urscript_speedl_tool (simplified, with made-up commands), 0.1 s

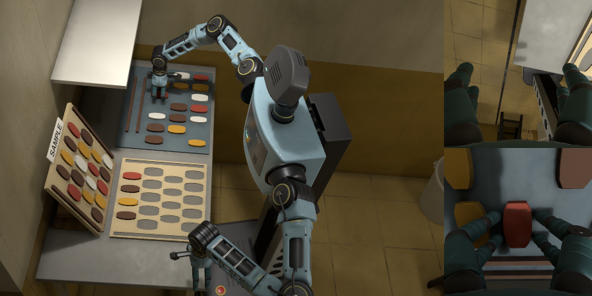R -93 1604 1434, 0 100 0, -2 0 -100, 43, tips 19 -30 131, 19 30 131, -19 30 131, -19 -30 131. L 88 1457 588, 0 100 0, -20 0 98, 112, tips 19 66 131, 19 -66 131, -19 -66 131, -19 66 131. Base. Camera 1628, 9 81 58, 99 -11 0

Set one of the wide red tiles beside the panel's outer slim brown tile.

right: speedl(in_tool([0.000, 0.000, 0.000, 0.00, 0.00, 0.00]), a=5)
right: rq_move(161)
right: set_thumb([0.000, 0.020, 0.005])
right: set_index([0.000, -0.019, 0.001])
right: set_middle([0.000, -0.026, 0.000])
right: set_ring([0.000, 0.031, 0.000])
left: speedl(in_tool([0.000, 0.000, 0.000, 0.00, 0.00, 0.00]), a=5)
left: rq_move(0)
left: set_thumb([0.000, 0.000, 0.000])
left: set_index([0.000, 0.000, 0.000])
left: set_middle([0.000, 0.000, 0.000])
left: set_ring([0.000, 0.000, 0.000])
set_base([0.000, 0.000, 0.00])
